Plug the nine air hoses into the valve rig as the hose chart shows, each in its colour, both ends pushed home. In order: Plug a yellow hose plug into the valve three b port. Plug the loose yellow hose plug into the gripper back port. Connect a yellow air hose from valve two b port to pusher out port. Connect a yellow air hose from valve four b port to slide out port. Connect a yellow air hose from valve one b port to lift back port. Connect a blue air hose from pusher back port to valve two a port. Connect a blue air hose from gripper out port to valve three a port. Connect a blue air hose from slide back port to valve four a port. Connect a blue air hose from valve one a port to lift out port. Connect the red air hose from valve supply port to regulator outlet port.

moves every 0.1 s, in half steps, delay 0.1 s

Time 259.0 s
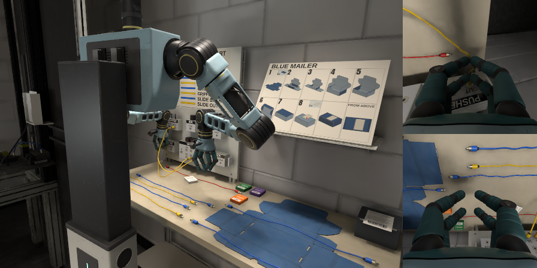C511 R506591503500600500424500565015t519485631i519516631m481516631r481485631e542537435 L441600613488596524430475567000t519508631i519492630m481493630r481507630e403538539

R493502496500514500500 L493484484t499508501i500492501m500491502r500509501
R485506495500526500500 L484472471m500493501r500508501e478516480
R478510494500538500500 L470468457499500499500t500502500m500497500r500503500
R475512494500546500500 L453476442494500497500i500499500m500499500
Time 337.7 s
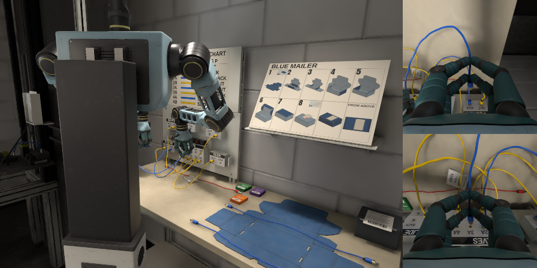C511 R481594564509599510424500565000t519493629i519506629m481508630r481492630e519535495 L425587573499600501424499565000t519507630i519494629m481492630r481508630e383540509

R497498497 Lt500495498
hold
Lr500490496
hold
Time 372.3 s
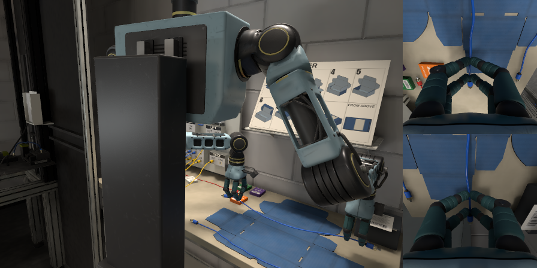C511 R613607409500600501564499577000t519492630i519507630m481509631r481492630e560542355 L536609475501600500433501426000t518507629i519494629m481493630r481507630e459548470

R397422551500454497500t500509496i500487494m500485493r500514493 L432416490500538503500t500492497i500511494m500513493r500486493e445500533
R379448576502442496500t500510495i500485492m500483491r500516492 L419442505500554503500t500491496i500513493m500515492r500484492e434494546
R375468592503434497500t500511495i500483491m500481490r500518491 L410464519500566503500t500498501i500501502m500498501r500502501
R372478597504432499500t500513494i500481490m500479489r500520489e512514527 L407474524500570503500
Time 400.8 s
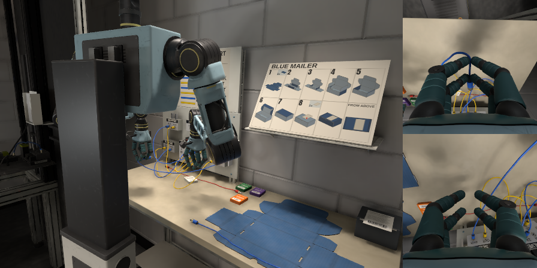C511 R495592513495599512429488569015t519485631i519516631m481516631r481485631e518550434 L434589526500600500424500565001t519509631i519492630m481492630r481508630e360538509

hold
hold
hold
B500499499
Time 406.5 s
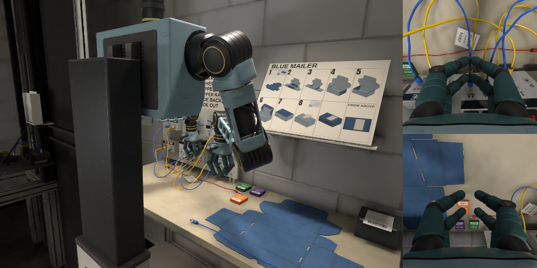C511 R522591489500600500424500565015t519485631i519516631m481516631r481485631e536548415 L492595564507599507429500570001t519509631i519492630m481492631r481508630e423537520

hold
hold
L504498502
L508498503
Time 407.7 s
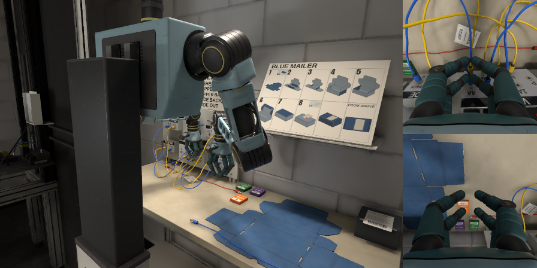C511 R522591489500600500424500565015t519485631i519516631m481516631r481485631e536548415 L494596565506600507429500570001t519509631i519492630m481494630r481506629e426536521

Lt500492497i500510496m500508496r500492497
Lt500491496i500511495m500509496r500490496
Li500512494m500509496r500489495
Lt500490495i500514493m500510495r500488494
Lt500489495i500515493m500512494r500487493
Lt500488494i500516492m500513493r500485492
Li500517492m500514493r500484492
Lt500487494i500518491m500515492r500483491
L508496506t500486493i500519490m500516491r500482490
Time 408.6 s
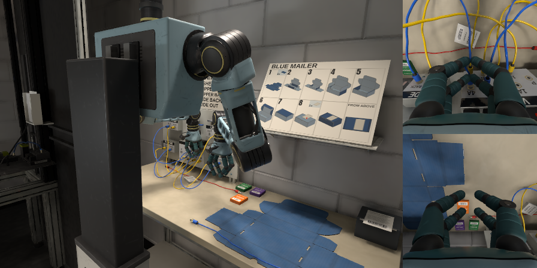C511 R522591489500600500424500565015t519485631i519516631m481516631r481485631e536548415 L494595565506600507428500570000t519509631i519493630m481495629r481506630e427536521

Lt500485492i500520489m500518490r500481489
L510494507t500484492i500521488m500519489r500479488
L510494507i500522487r500478487
L510494507t500483491i500523486m500521487r500477486
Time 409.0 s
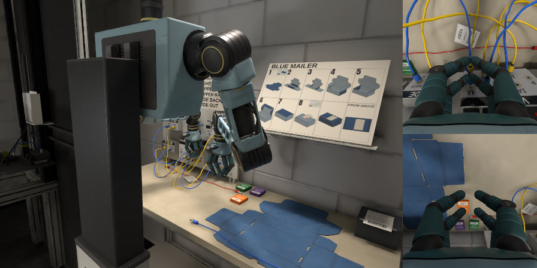C511 R522591489500600500424500565015t519485631i519516631m481516631r481485631e536548415 L494595566506600507429500570000t519509631i519493630m481496629r481506630e426536521

L508496506t500482491i500524486m500522487
L508496506t500482490i500525485m500522486r500476485
L508496506
hold
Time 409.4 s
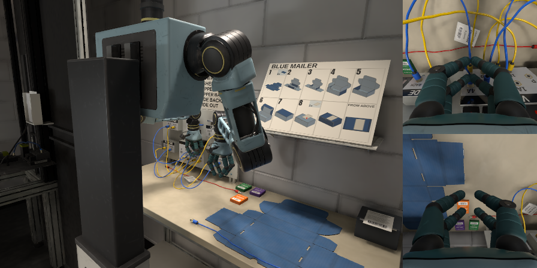C511 R522591489500600500424500565015t519485631i519516631m481516631r481485631e536548415 L495595566506600507429500570000t519508631i519493630m481496629r481506630e427536522

hold
L510498504
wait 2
L506498500t500484491i500522487m500520488r500478487
L502498496t500493496i500511494m500508495r500490494
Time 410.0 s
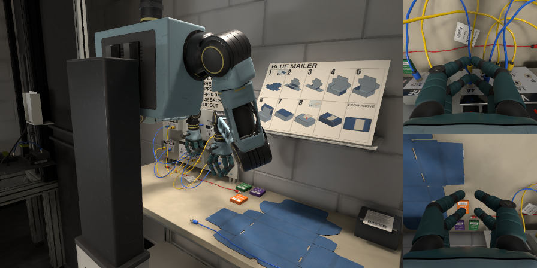C511 R522591489500600500424500565015t519485631i519516631m481516631r481485631e536548415 L495594566506600507428500570000t519508631i519493630m481496629r481506630e427535522

Lt500503500i500497500m500494501r500504500
R503500494500502500500 L499496493t500507500i500492501m500489502r500509501
R514502465500512500500 L490482487t500507501i500490502
R529506434500526500500 L478470474t500506501m500492502r500508502
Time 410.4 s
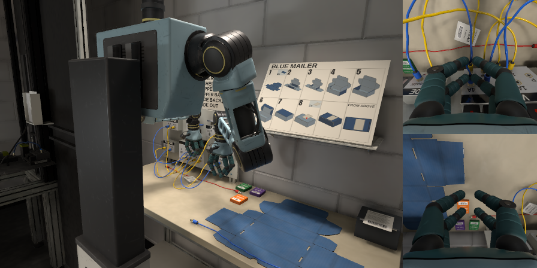C511 R522592489500600500425500566015t519485631i519516631m481516631r481485631e536548415 L495594566507599507429500570008t519513631i519489630m481490630r481511630e426536522

R542510405500538500500 L464470457t500502501i500497501r500503501e455510488
R550512390500546500500 L451478439499500501500t500499500e443512480
R554514380499550499500 L433488418496500504500e424512470
R558514378499552499500 L418492399494498506500
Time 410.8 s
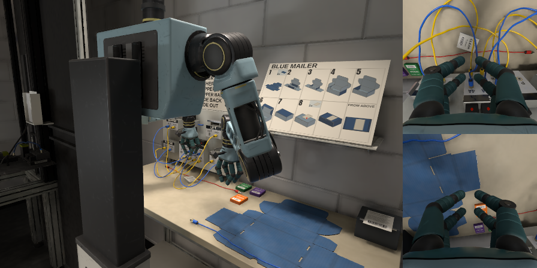C511 R530593473499600501442499582015t519485631i519516631m481516631r481485631e537549400 L488590558507599508429500570016t519516631i519484631m481484631r481516631e418537520

R560516377499552499500 L416488373494492506500
R560516377499552499500 L426478355493480504500
R561514379497552500500e490462385 L460458342493462504500
R563514377497552500500 L497442337493444504500
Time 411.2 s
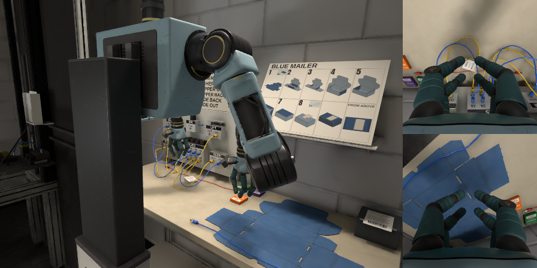C511 R540596451500600501471499596015t519485631i519516631m481516631r481485631e538546377 L474587536505600506424500564015t519515631i519484631m481484631r481516631e401538512

R564514379499550499500 L532428340493428504500e551544460
R564516379499550499500 L554424342494420503500e579532496
R565516380499552499500 L565434342496414501500e599504546
R565514380499552499500 L566458343496412501500e616482569
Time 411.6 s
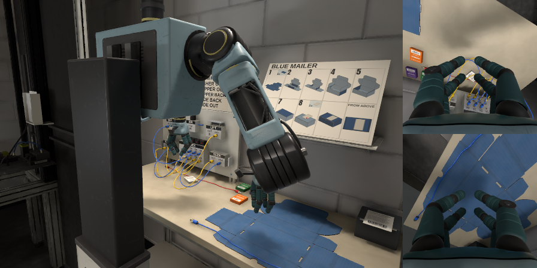C511 R552599430499600501503499600015t519485631i519516631m481516631r481485631e535536358 L480574508501600504404500526015t519515631i519484631m481484631r481516631e405544505

R564514381499552499500 L562504347496414501500e613486547
R563514380499552499500 L558546354494416500500e604500508
R563514377499552499500 L554582363494422500500e582518467
R564514376499552499500e450480473 L551602371494426497500e560534432
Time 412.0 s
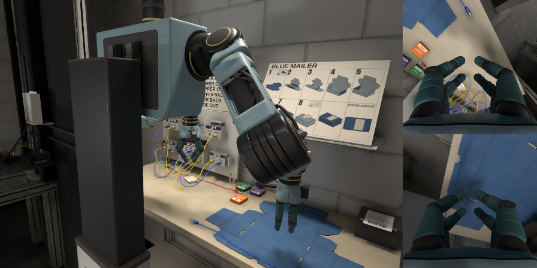C511 R564601409499600501534499594015t519485631i519516631m481516631r481485631e528527345 L492576481499600503403500474015t519515631i519484631m481484631r481516631e425542513

R563514380499550499500 L550610378496430496500e542540408
R560514386497548500500 L547610384496432496500e534538396
R554512400497544500500 L541598395499440496500e528528402
R545510416499538499500 L533584413499450496500e523520417
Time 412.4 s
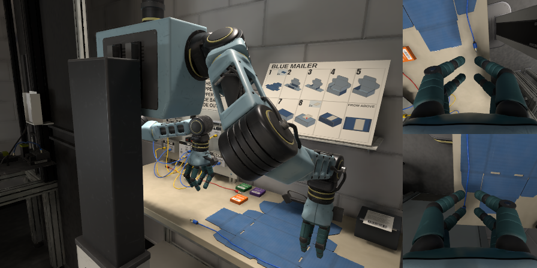C511 R575604388499600501561500579015t519485631i519516631m481516631r481485631e521523341 L501595460498600501423499436015t519515631i519484631m481484631r481516631e435549499

R527508447499524499500 L521552444499468496500
R509504475 L509526475499484496500
hold
hold
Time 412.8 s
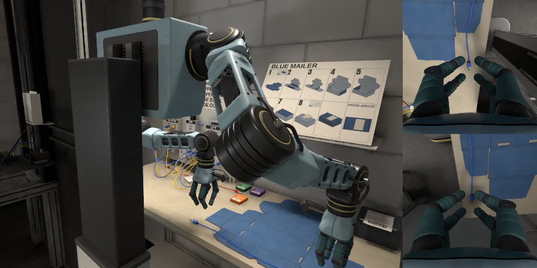C511 R580605378500600501572500570015t519485631i519516631m481516631r481485631e519523341 L505604450499600500436500423015t519515631i519484631m481484631r481516631e438551488

hold
hold
L499498499
R499500501
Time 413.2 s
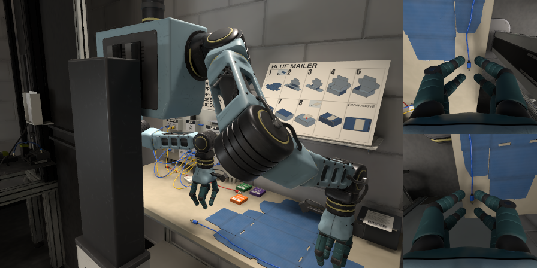C511 R580605379500600500571500570015t519485631i519516631m481516631r481485631e519523341 L505604451500600500436500423015t519515631i519484631m481484631r481516631e438551488

hold
R497498503
hold
hold
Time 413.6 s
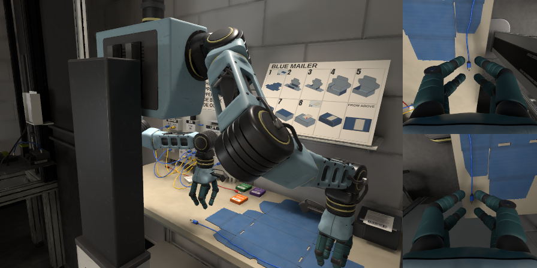C511 R580605379500600500571500570015t519485631i519516631m481516631r481485631e519523341 L505604450500600500436500423015t519515631i519484631m481484631r481516631e438551488

hold
R500538506 L500540503500496500500
R500574508499498499500 L500578506500494500500
R501596510 L498602507500494500500
R501592507 L498598504
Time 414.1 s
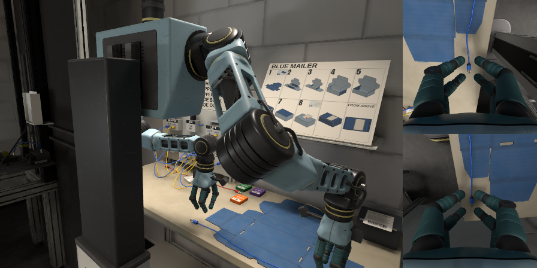C511 R580611380500600500571500570015t519485631i519516631m481516631r481485631e520526343 L505610451499600500438500422015t519515631i519484631m481484631r481516631e438552487

R500576506 L497582503500498497500
R499556501 L497560503
R497532500 L496534501
hold
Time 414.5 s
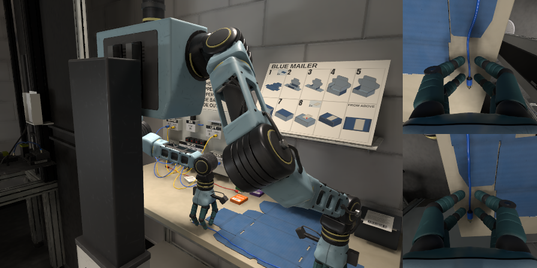C511 R581626381500600500571500571015t519485631i519516631m481516631r481485631e523532349 L505625451500600500439500421015t519515631i519484631m481484631r481516631e438552484

hold
R499502501 Lt500501500
Li500501500m500501500
Rt500503500i500496500m500496500r500503500 Lt500497500i500504500m500504500r500497500
R499506501t500505498i500492497m500492497r500509497 L497508503t500494498i500509497m500509497r500491497
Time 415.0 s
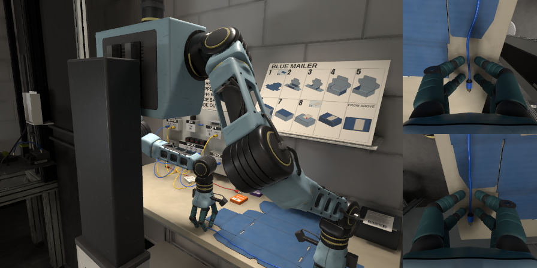C511 R581627380500600500571500571015t519485631i519516631m481516631r481485631e523532349 L505627451501600500439500421015t519515631i519484631m481484631r481515631e438552483

R499508501t500511496i500483493m500483493r500518493 L497510503t500489495i500518492m500518492r500482492
Rt500516493i500478489m500478489r500523489 Lt500486494i500525488m500522489r500477489
Rt500513495i500484492m500483491r500517491 Lt500491496i500519491m500516492r500484492
Rt500508497i500489495m500486494r500514494 Lt500495499i500510496m500511496r500489496
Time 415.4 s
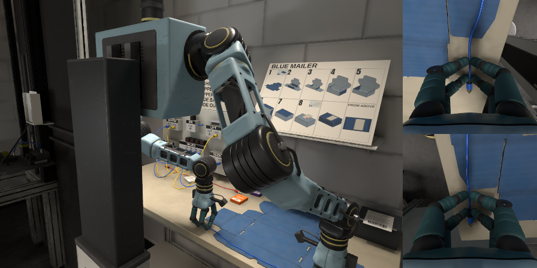C511 R580627380500600500571500571000t519491629i519507628m481509629r481492629e523532349 L505627451501600500439501421000t519508628i519492628m481491629r481508629e438552483

R500504503500498500500i500490495m500487494r500513494
Rt500507498i500490496m500488495r500512495 Lm500510496r500490496
Ri500491496m500489495 L499506501i500509496r500491496
Rt500508497i500489495m500487494r500514494 Li500510496r500490496
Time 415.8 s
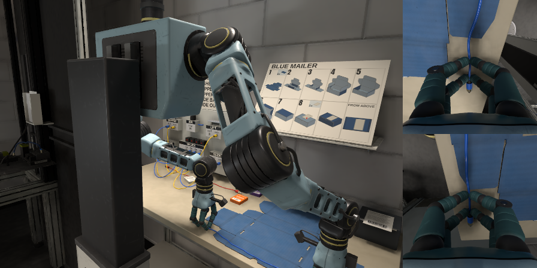C511 R580627380500600499570500571000t519491629i519507628m481508629r481492629e524532349 L505627451500600500439501421000t519507629i519492629m481491629r481508629e439552483

Rt500511495i500484492m500482491r500518491 Lt500491496i500517492m500517492r500483492
Rr500519490 Lt500490495i500519490m500519490r500482490
Ri500484491m500481490 Lt500489495r500481490
Rt500512495 Lm500520490
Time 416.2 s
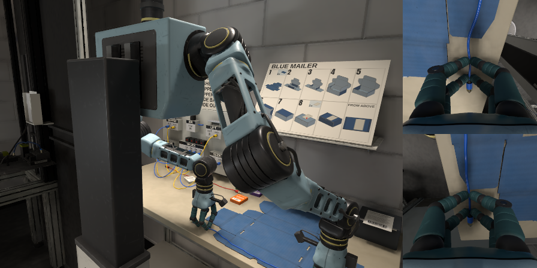C511 R580627380500600499570500571000t519491629i519506628m481508629r481492629e524532349 L505627451500600500439500421000t519507629i519492629m481491629r481507629e439552483

R500502503 L499504501
R500500503 L499502501
R501498501 L499500501
Ri500483491 L499498501
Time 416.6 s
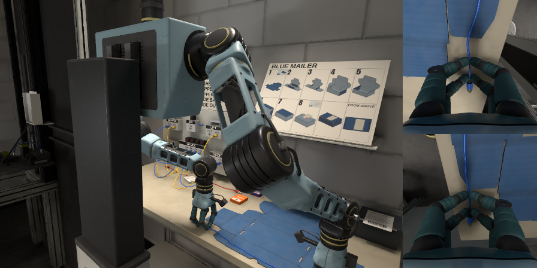C511 R580627380500600499570500571000t519491629i519507628m481508629r481492629e524532349 L505627451500600500439500421000t518507629i519492629m481492629r481508629e439552483

R499496501r500519490
R499492501 L497494503i500519490
R497478500t500508497i500489495m500488494r500513494 L496480501
R499462501t500504499i500495499m500493498r500507498 L497464500e498498513
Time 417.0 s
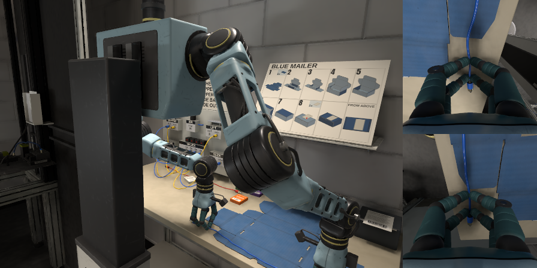C511 R581627381500600500570500571000t519492629i519507628m481508629r481492629e523532349 L505627451500600500439500421000t518507629i519492629m481492629r481508629e438552483

R496442501i500495498r500507497 L499444499
R496430501t500505498i500493497m500491496r500509496 L500430500
R496422501t500507497i500490496m500488495r500512495 L500422500
R497426503t500509496i500488494m500486493r500514493 L500426500
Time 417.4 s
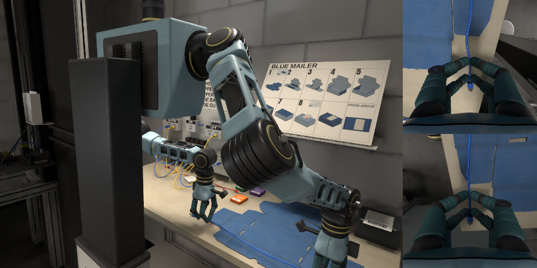C511 R581618381500600500570500571000t519491630i519507629m481509630r481491630e522528345 L505618451501600500439500421000t518507629i519493629m481492629r481508629e437552486

R499448501t500510495i500486493m500484492r500517492 L499448499
R497474500t500512494i500483491m500482490r500519490
Rt500513494i500481490m500480489r500521489
hold
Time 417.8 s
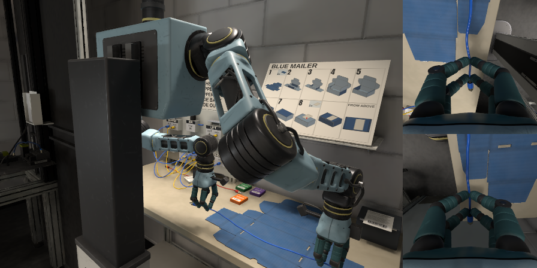C511 R580608381500600500570500571000t519492630i519507629m481508630r481492630e521525342 L505608451501600500439500421000t518507629i519493629m481492629r481508629e437552487

Rt500508496i500488494m500486493r500514493
Rt500505499i500494498m500492497r500508497
hold
Rt500505498 L496500501
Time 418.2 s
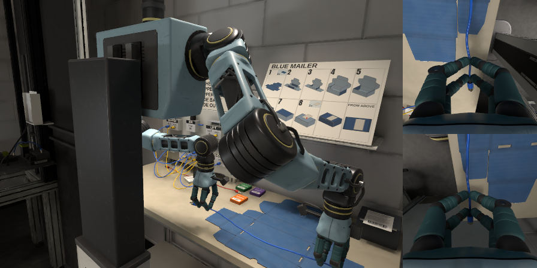C511 R580608381500600500570500571000t519491630i519507629m481509630r481492630e521525342 L506608451500600500439500421000t518507629i519493629m481492629r481508629e437552487

Rt500506497i500492496m500490496r500510496
R497498503i500491496 L497500503
Rt500507497m500489495r500511495
Ri500491496
